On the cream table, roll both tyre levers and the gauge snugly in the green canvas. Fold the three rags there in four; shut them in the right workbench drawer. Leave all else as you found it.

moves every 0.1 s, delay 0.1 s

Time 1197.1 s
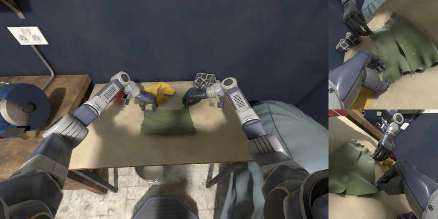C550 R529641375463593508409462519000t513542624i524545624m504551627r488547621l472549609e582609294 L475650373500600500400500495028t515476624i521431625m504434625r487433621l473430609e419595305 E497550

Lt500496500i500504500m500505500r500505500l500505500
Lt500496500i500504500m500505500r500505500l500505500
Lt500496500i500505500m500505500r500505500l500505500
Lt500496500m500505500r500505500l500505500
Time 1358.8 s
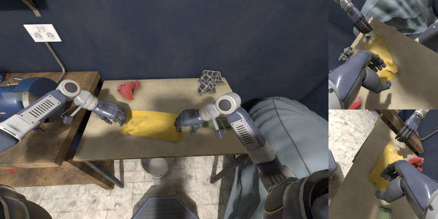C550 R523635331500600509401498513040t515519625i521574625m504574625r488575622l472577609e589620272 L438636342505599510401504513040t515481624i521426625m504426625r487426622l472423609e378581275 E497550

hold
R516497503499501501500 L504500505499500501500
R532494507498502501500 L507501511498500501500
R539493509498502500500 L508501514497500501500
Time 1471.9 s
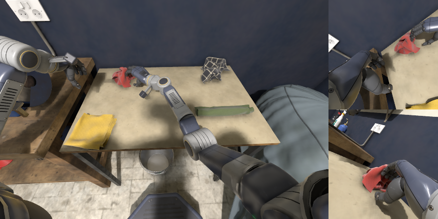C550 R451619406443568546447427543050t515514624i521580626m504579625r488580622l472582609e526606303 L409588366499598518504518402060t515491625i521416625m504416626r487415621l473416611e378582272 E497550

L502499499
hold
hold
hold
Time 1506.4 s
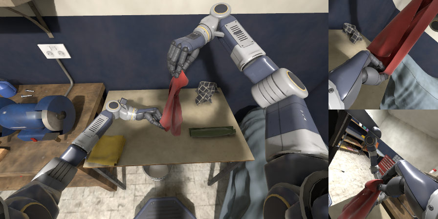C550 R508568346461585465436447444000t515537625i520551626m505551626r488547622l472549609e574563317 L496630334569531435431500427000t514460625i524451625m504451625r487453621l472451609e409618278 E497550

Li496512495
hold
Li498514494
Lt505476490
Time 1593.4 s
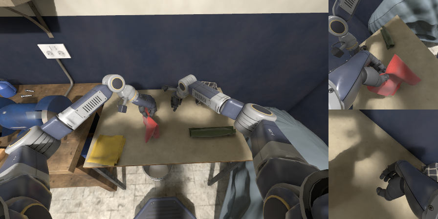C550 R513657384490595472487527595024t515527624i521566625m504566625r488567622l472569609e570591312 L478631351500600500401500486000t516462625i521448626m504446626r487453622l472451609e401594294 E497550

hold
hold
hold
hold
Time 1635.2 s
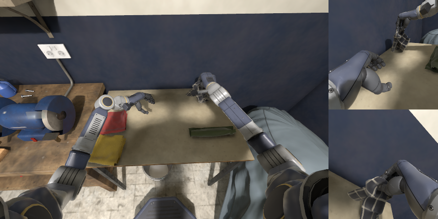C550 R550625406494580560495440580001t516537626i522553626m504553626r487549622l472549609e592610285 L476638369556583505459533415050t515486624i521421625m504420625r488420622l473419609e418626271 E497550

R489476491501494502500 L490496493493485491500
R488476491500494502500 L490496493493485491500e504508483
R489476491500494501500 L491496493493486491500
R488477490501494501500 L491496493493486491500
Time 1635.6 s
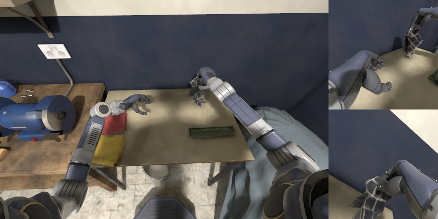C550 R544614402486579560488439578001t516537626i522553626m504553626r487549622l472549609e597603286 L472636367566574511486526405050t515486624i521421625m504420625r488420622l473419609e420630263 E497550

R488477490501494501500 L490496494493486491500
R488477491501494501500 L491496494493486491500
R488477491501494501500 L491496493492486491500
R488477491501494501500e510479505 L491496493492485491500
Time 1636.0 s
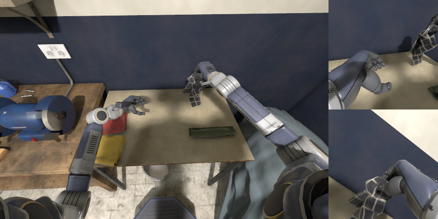C550 R539606399481578560483438576001t516537626i522553626m504553626r487549622l472549609e601597287 L469635365572567518508517402050t515486624i521421625m504420625r488420622l473419609e425634256 E497550

R488476491501494501500e510478505 L491496493493485491500
R488476491501494502500e508479504 L491495493493486491500
R488477490501494502500 L491496493493487491500
R485479485500494501500 L493497494497492493500
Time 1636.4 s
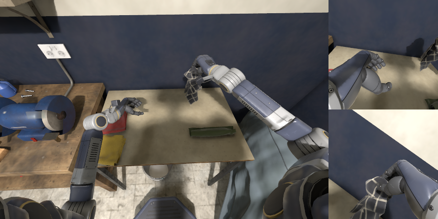C550 R534595395474577559478436573001t516537626i522553626m504553626r487549622l472549609e604588288 L465633363576559527531503405050t515486624i521421625m504420625r488420622l473419609e430636251 E497550

R482482481500493500500 L494498495500498495500
R481483479500492500500 L494498495501501495500
R480483479500492501500 L494498495502502495500
R480483478499493501500 L495498496502501496500
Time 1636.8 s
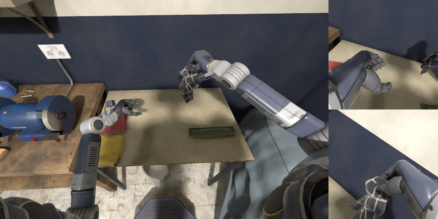C550 R526588387467576555470436571001t516537626i522553626m504553626r487549622l472549609e607582288 L462632361580552529535500406050t515486624i521421625m504420625r488420622l473419609e432636248 E497550

R480483478499493501500 L495497496502501496500
R480483479500493501500e503482503 L494497495502501495500
R481483479500493501500e502482503 L494498495502501495500
R481483479499493501500 L495498496502501495500
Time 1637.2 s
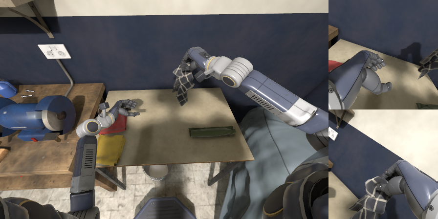C550 R517580378460576551464436568001t516537626i522553626m504553626r487549622l472549609e608575289 L460630360584546530533500406050t515486624i521421625m504420625r488420622l473419609e433636246 E497550

R480483479500492501500 L495498496502501495500
R480483478500492500500 L495498495501501496500
R480483478500493500500 L494498495501501496500
R480483479500493501500 L494497495502501495500
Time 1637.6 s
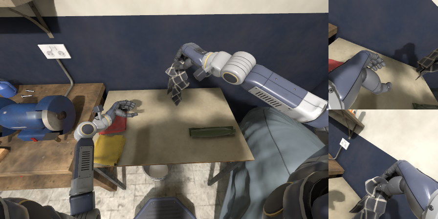C550 R508573369455576546457436564001t516537626i522553626m504553626r487549622l472549609e608569291 L458629358587540529532500405050t515486624i521421625m504420625r488420622l473419609e435637245 E497550

R481484480499493501500 L495498496502501495500
R488490487
R496497495500498500500 L499499498
hold
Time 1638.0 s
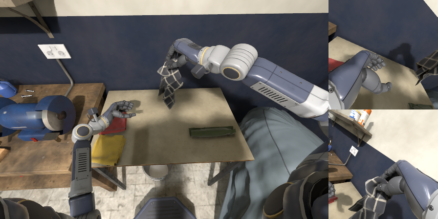C550 R502568363450576542453436561001t516537626i522553626m504553626r487549622l472549609e608566292 L457629357589534529531500405050t515486624i521421625m504420625r488420622l473419609e435637244 E497550

hold
hold
hold
hold
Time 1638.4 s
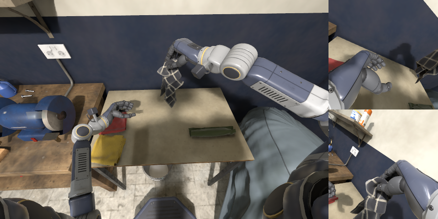C550 R502568363450576542453436560001t516537626i522553626m504553626r487549622l472549609e608566292 L457629357589534529531500405050t515486624i521421625m504420625r488420622l473419609e435637244 E497550

hold
hold
hold
hold
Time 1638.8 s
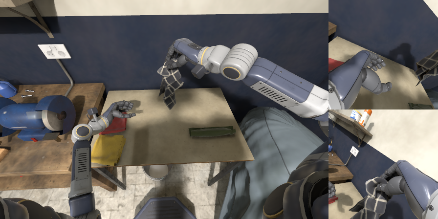C550 R502568363450576542453436560001t516537626i522553626m504553626r487549622l472549609e608566292 L457629357589534529531500405050t515486624i521421625m504420625r488420622l473419609e435637244 E497550

hold
hold
hold
hold
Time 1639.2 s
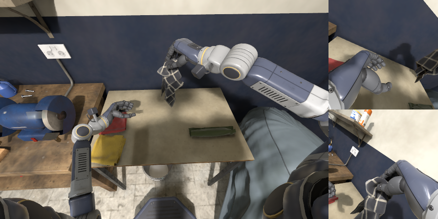C550 R502568363450576542453436560001t516537626i522553626m504553626r487549622l472549609e608566292 L457629357589534529531500405050t515486624i521421625m504420625r488420622l473419609e435637244 E497550

hold
hold
hold
hold
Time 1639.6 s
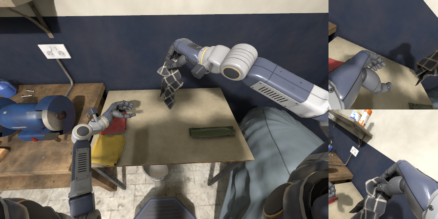C550 R502568363450576542453436560001t516537626i522553626m504553626r487549622l472549609e608566292 L457629357589534529531500405050t515486624i521421625m504420625r488420622l473419609e435637244 E497550

hold
hold
hold
hold
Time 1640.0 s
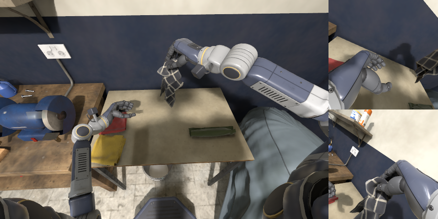C550 R502568363450576542453436560001t516537626i522553626m504553626r487549622l472549609e608566292 L457629357589534529531500405050t515486624i521421625m504420625r488420622l473419609e435637244 E497550

hold
hold
hold
hold
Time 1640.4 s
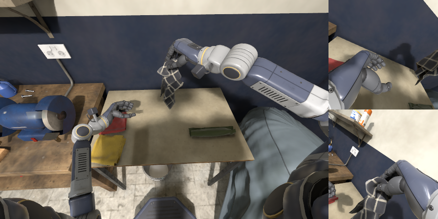C550 R502568363450576542453436560001t516537626i522553626m504553626r487549622l472549609e608566292 L457629357589534529531500405050t515486624i521421625m504420625r488420622l473419609e435637244 E497550

hold
hold
hold
hold
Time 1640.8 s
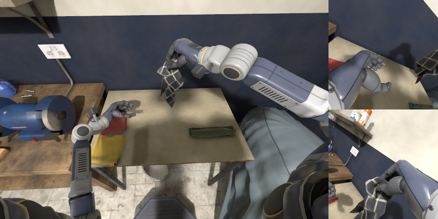C550 R502568363450576542453436560001t516537626i522553626m504553626r487549622l472549609e608566292 L457629357589534529531500405050t515486624i521421625m504420625r488420622l473419609e435637244 E497550

hold
hold
hold
hold
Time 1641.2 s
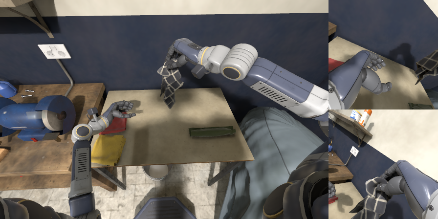C550 R502568363450576542453436560001t516537626i522553626m504553626r487549622l472549609e608566292 L457629357589534529531500405050t515486624i521421625m504420625r488420622l473419609e435637244 E497550

hold
hold
hold
hold
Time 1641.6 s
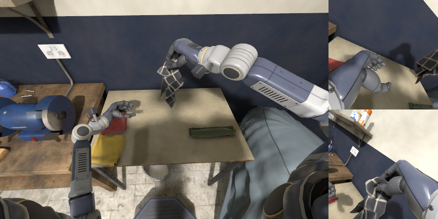C550 R502568363450576542453436560001t516537626i522553626m504553626r487549622l472549609e608566292 L457629357589534529531500405050t515486624i521421625m504420625r488420622l473419609e435637244 E497550

hold
hold
hold
hold
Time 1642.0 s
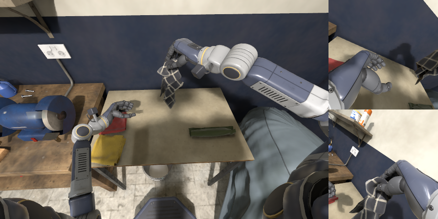C550 R502568363450576542453436560001t516537626i522553626m504553626r487549622l472549609e608566292 L457629357589534529531500405050t515486624i521421625m504420625r488420622l473419609e435637244 E497550

hold
hold
hold
hold
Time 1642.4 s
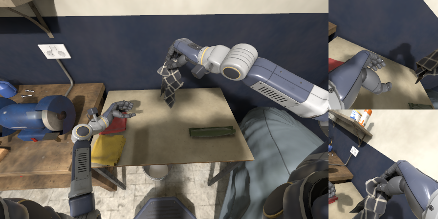C550 R502568363450576542453436560001t516537626i522553626m504553626r487549622l472549609e608566292 L457629357589534529531500405050t515486624i521421625m504420625r488420622l473419609e435637244 E497550

hold
hold
hold
hold
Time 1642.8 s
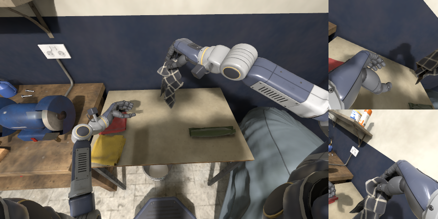C550 R502568363450576542453436560001t516537626i522553626m504553626r487549622l472549609e608566292 L457629357589534529531500405050t515486624i521421625m504420625r488420622l473419609e435637244 E497550

hold
hold
R500500499 L500500499
hold
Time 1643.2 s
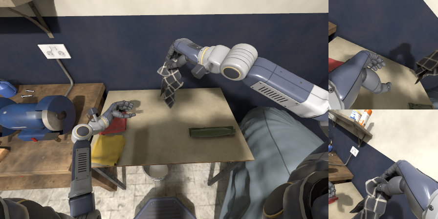C550 R502569363450576542453436560001t516537626i522553626m504553626r487549622l472549609e608566292 L457629357589534529531500405050t515486624i521421625m504420625r488420622l473419609e435637244 E497550

Le504501503
Re500497500
Le506500504
hold
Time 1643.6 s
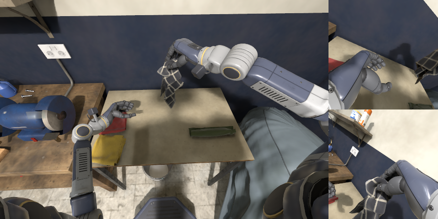C550 R502569363450576542453436560001t516537626i522553626m504553626r487549622l472549609e608565292 L456629357589534529531500405050t515486624i521421625m504420625r488420622l473419609e438637245 E497550

Lt500497500i500502500m500502500r500502500l500502500e506501503
L505495497501496499500t500495500i500505500m500510500r500510500l500510500
L514490493502492497500m500507500r500505500l500504500
L517487491502489496500t500496500i500505500m500505500r500505500l500504500
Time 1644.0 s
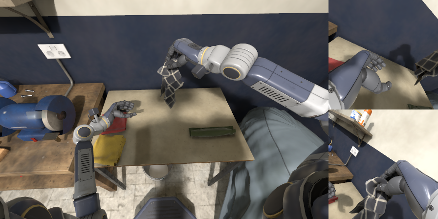C550 R502568363450576541453436560001t516537626i522553626m504553626r487549622l472549609e608565291 L459627356588532535536501407041t515482624i521425625m504428625r488427622l473425609e442637241 E497550

L518485491502489496500t500496500i500505500m500503500r500503500l500503500
L518485491503489496500
L518486492503489495500t499496500i500503500
L518487492502488495500t500497500r500501500
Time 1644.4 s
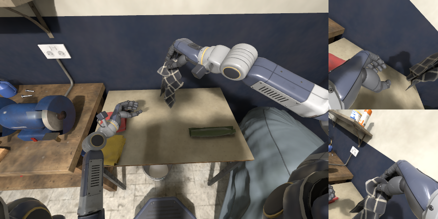C550 R502568363450576542453436560001t516537626i522553626m504553626r487549622l472549609e608565292 L468620353582525552554500416032t515477624i521430625m504430625r488430622l472428609e446637232 E497550

L518487492502488496500t500499500
L519488494502489497500t500496500i500502500m500501500
L519491497502490497500t500499500i501500500m501500500e506498494
L519492499502490498500m501500500e510499498
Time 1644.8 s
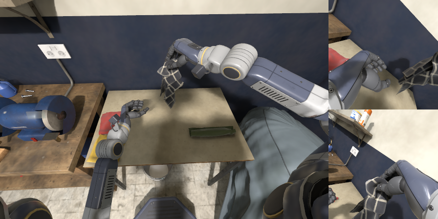C550 R502568363450576542453436560001t516537626i522553626m504553626r487549622l472549609e608565292 L476615352573519566567500426029t515475624i521431625m504431625r488430622l473428609e448636226 E497550

L520492500502489498500i500499500m500499500
L520491500502489498500m499500500
L520491499502490499500
L520492498502489499500e518498505
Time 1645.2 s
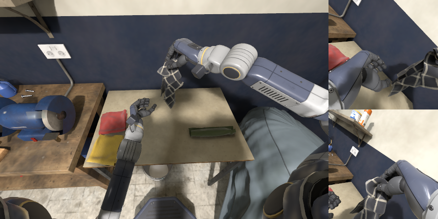C550 R502568363450576542453436560001t516537626i522553626m504553626r487549622l472549609e608565292 L484611352562517577578501437030t515475624i521431625m504431625r488430622l473428609e453635227 E497550

L521492499502489498500e537492499
L517491503502491498500e547487497
L512493509501495499500e541487502
L508497512501497500500e530490506
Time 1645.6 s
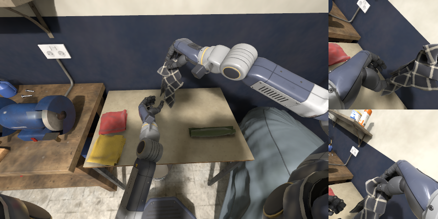C550 R502568363450576542453436560001t516537626i522553626m504553626r487549622l472549609e607565292 L491609356552514584585500447030t515475624i521431625m504431625r488430622l472428609e469631227 E497550

L505499512501497500500e524491508
L503499507500497500500e516494506
L501499502500499500500e506497503
hold
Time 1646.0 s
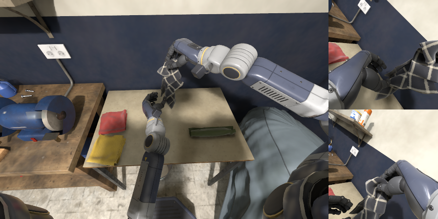C550 R502569363450576541453436560001t516537626i522553626m504553626r487549622l472549609e607565292 L492608359550514585586500449030t515475624i521431625m504431625r488430622l472428609e476628229 E497550

hold
hold
hold
hold
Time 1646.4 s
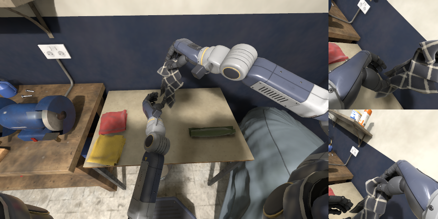C550 R502569363450576542453436560001t516537626i522553626m504553626r487549622l472549609e608565292 L492609359550514585586500449030t515475624i521431625m504431625r488430622l472428609e476628229 E497550

hold
L498499499
hold
hold
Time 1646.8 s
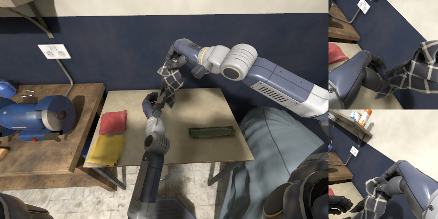C550 R502569363450576542453436560001t516537626i522553626m504553626r487549622l472549609e608565292 L492609359550514585586500449030t515475624i521431625m504431625r488430622l472428609e476628229 E497550

hold
hold
hold
hold
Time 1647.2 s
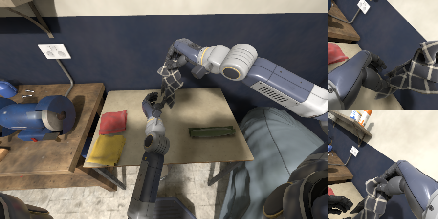C550 R502569363450576542453436560001t516537626i522553626m504553626r487549622l472549609e608565292 L492609359550514585586500449030t515475624i521431625m504431625r488430622l472428609e476628229 E497550

hold
hold
hold
hold
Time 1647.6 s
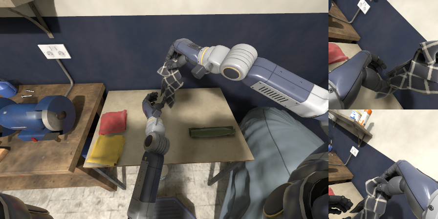C550 R502569363450576542453436560001t516537626i522553626m504553626r487549622l472549609e608565292 L492609359550514585586500449030t515475624i521431625m504431625r488430622l472428609e476628229 E497550

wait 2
L498500502
L498499507
L499499509
L499499508
L499498508500499500500
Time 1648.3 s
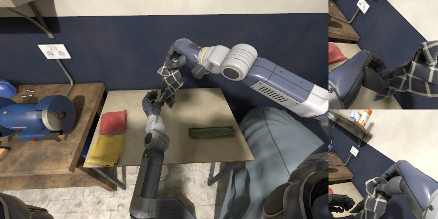C550 R502569363450576542453436560001t516537626i522553626m504553626r487549622l472549609e608565292 L492609362550514585586500449030t515475624i521431625m504431625r488430622l472428609e479627232 E497550

L499498508
L499498508
L498499507
L499499504
